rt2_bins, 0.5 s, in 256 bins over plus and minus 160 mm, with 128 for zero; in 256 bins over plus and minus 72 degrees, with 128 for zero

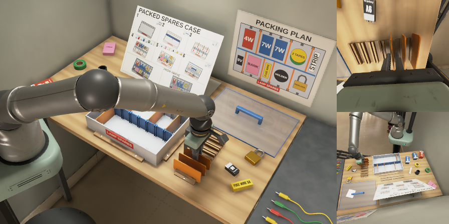R 525 -302 55, 0 0 -100, -93 -36 0, 12. Base. Camera -4 -884 1016, 41 59 -70, 83 -56 1

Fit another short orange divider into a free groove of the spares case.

0 128 128 145 128 128 128 255 128 128 128
